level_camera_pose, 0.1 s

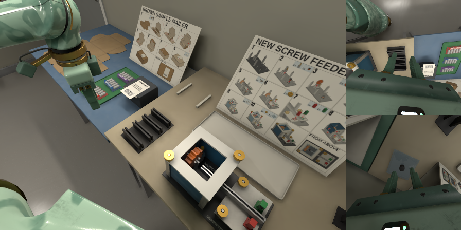R 617 437 176, 0 100 -1, -100 0 -8, 34. L -215 320 325, 0 100 -1, -45 1 89, 35. Base. Camera 1382, 0 76 65, 100 0 0
R654609294500600499400500492034 L446580331500600499455501589035 B500500500

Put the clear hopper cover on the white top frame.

R656617297500600499400500503034 L444580333499600499455500589035
